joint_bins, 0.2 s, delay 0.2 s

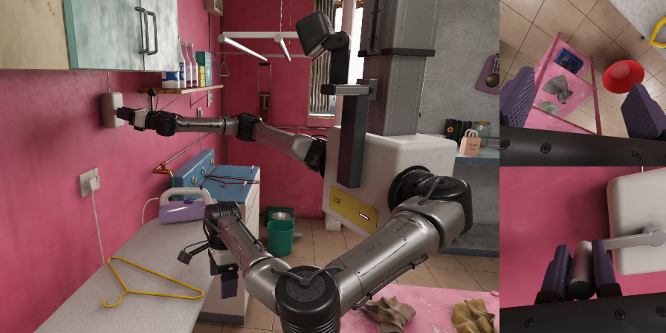R joints 115 71 -111 78 -10 -34 102, 656 -659 538, 87 -45 22, -46 -89 1, 22. L joints 72 16 -81 103 74 -97 86, 450 -16 176, 0 0 -100, 0 -100 0, 94. Torso joints 377. Base. Camera 657 726 683, -34 -91 -26, -94 35 1

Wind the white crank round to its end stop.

116 135 134 121 106 137 149 43 128 127 128 127 128 128 128 255 128 128 128 128
